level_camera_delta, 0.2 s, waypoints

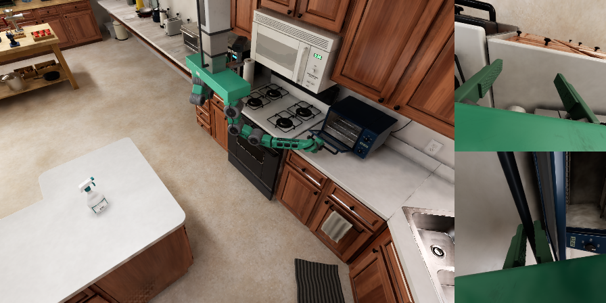R 731 1310 1324, 70 50 51, 40 -86 30, 16. L -33 1282 2175, 0 100 0, -54 0 84, 104. Base. Camera 1394, 0 72 69, 100 0 0

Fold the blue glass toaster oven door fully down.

R493538497502500499492 L500500500 B500500500
